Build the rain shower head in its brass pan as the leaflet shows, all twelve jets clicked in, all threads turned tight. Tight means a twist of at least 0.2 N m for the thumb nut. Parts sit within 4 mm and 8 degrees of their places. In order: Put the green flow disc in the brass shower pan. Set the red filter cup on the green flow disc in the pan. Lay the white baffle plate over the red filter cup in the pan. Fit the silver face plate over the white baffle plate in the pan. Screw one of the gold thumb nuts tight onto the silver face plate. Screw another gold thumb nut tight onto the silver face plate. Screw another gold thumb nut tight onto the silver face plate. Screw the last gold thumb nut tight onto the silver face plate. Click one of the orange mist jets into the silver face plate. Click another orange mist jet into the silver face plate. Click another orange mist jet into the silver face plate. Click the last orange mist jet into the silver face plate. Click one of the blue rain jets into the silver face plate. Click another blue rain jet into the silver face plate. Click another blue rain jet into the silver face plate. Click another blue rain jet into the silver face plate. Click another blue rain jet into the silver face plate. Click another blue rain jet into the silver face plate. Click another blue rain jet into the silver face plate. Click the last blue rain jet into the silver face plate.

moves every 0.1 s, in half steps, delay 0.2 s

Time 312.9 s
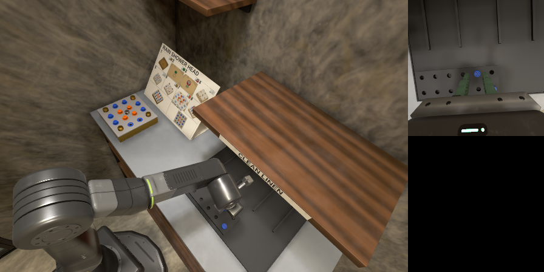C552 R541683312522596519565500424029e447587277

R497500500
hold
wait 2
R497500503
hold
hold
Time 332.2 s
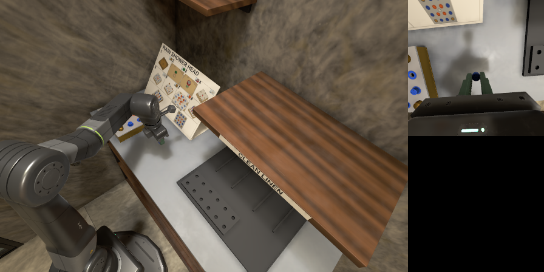C552 R468677379512599510566499425018e428587294

R419500599
R423500594
R437506575
R453514552
R477518527502498501500
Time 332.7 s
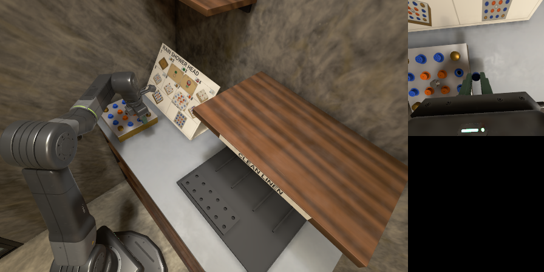C552 R448677404512599510566500425018e422595313

R494520508
hold
R501504496
hold
hold
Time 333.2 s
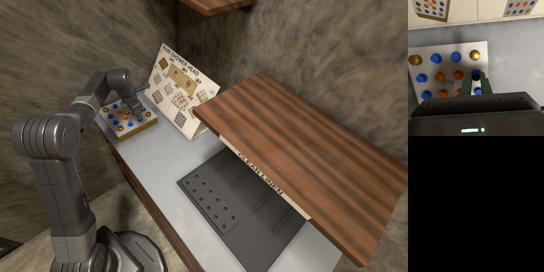C552 R440682414511599510567500426018e420598320

hold
hold
R501496496
R502496494
hold
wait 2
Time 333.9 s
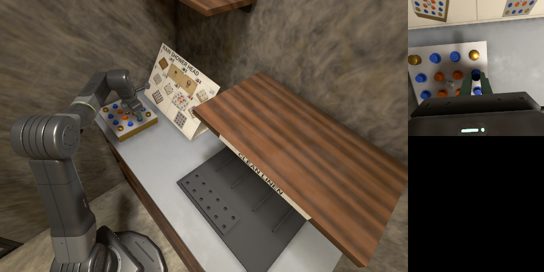C552 R440682413511599510567500426018e420598320

R501500498
R503504500
R501508498
R501510496
R500510497
R501510498
hold
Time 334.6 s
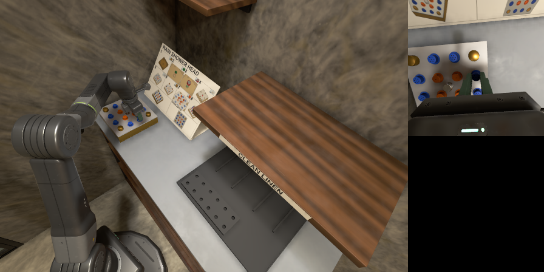C552 R440684414511599510567500426018e420599320

hold
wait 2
R501508496
R501514496
R500520497
R500524497
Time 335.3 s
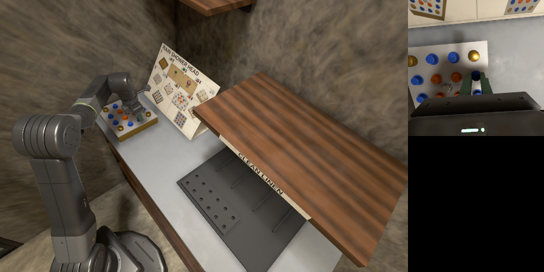C552 R440685414511599511567501426018e420599321

hold
R501522498
R501508498
R503496497
R503494497
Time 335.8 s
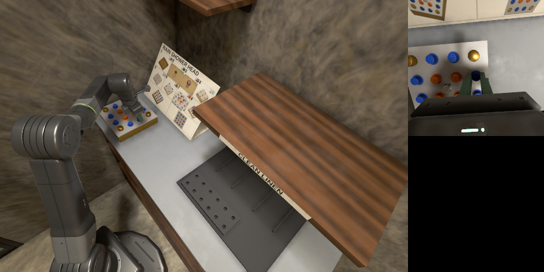C552 R440685414511599511567501426018e420599321

R503492497
hold
hold
R501492498500500500511
hold
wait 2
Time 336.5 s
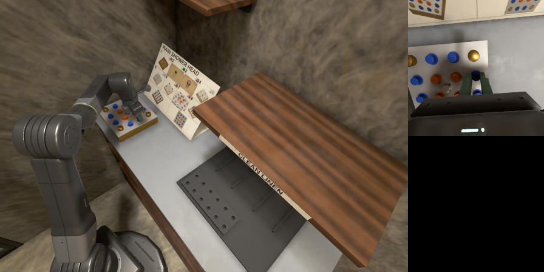C552 R440685414510599510567500426018e420599321

hold
hold
R500500497
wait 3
R503470481500500500530
R505446463
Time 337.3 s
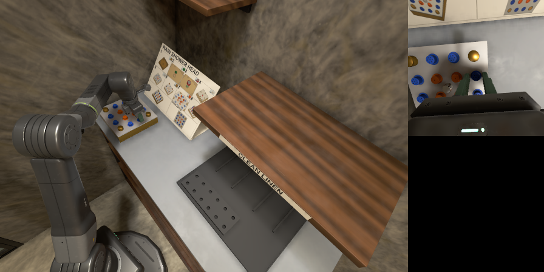C552 R440685414511599510567500426029e420599321

R510444430
R513460404
R517466391
R515470395
R511478415
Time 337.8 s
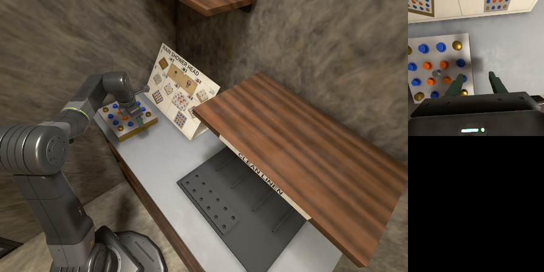C552 R443674397511599510567500426059e421592307

R509484440
R506492468
R502496488
hold
hold
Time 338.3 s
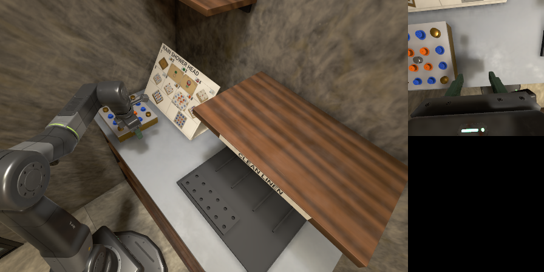C552 R445670381511599510567500426059e422586288

hold
R500500500
hold
R500500500
hold
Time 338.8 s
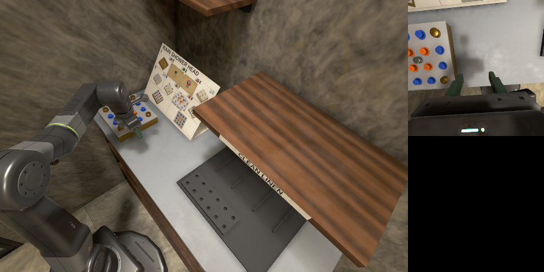C552 R445670381511599510567500426059e422586288

hold
hold
hold
hold
hold
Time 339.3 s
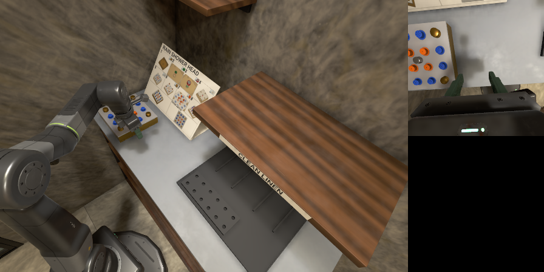C552 R445670381511599510567500426059e422586289

done
